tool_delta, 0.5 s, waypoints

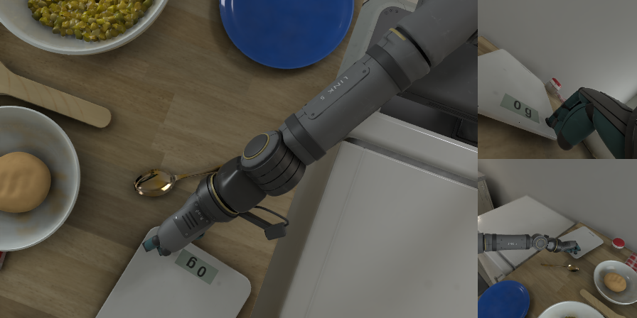R -111 803 -57, -40 88 -25, -75 -48 -46, 0, tips 18 37 67, 15 40 104, 5 37 62. Camera 832, -1 100 8, 100 1 0

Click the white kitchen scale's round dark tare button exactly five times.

R500498501t501500500i500499500m500500500
